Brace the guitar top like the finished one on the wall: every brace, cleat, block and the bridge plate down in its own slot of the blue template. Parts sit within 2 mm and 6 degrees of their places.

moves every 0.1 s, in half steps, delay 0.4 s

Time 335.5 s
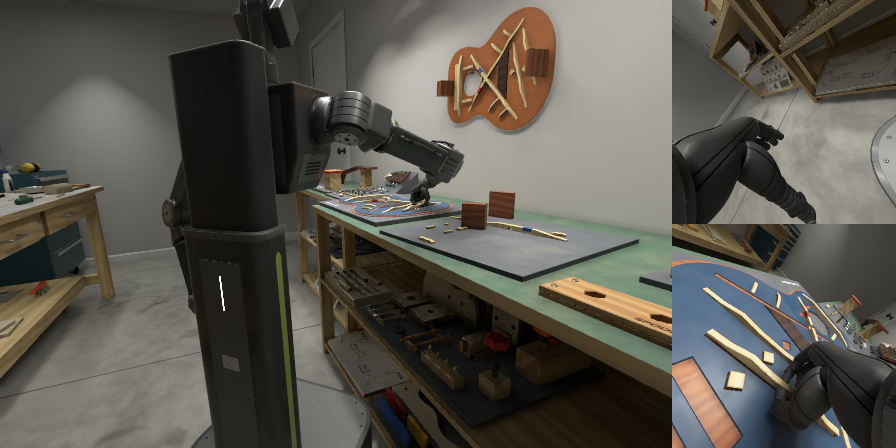C512 R578557570499600499437500577000t515529591i516546592m505537554r491535548l482535543e572511484 L402649514498600507478507403080t513510603i518411604m503410605r489410602l476412586e373544518

hold
R498498498
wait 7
R500502498
R500504498
hold
hold
hold
hold
hold
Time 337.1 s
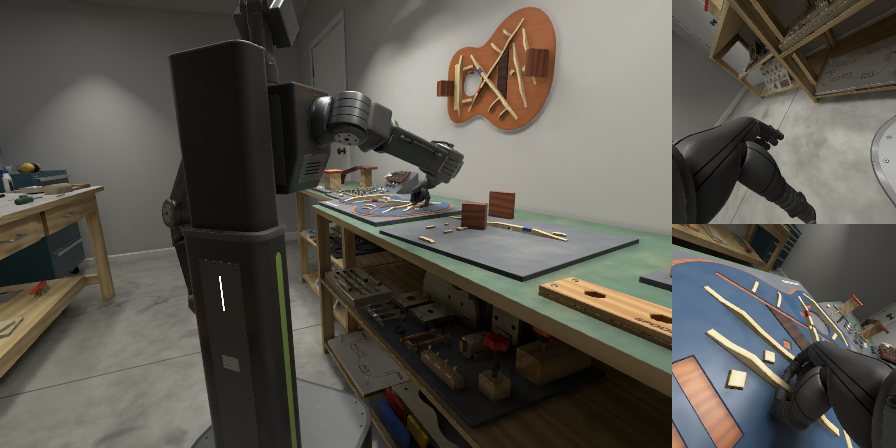C512 R578558570499600499436500577000t515529591i516546592m505537554r491535548l482535543e571511484 L402649514498600507478507403080t513510603i518411604m503410605r489410602l476412586e373544518

hold
hold
R498500500
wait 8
Rt500502500i500498499
Rt500500501i500499500
Rt500499500i500501500
Rt500498500i500502500
R500502498t500497500i500503500
Rt500496500i500503500
Rt500495500i499505500
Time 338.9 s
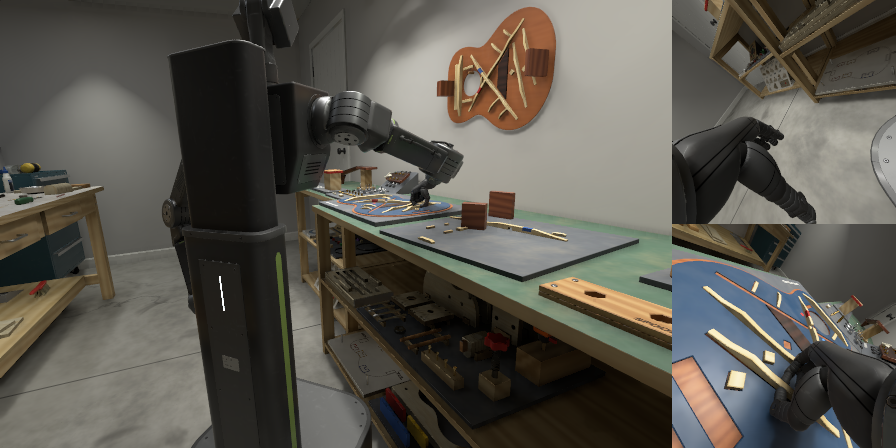C512 R578558570499600499436500577000t515529591i516546592m505537554r491535548l482535543e571511485 L402649514498600507478507403080t513510603i518411604m503410605r489410602l476412586e373544518

Rt500495500
Rt500495501i499504501
hold
Ri500503501
Rt500501500m500499508r500498508l500498507
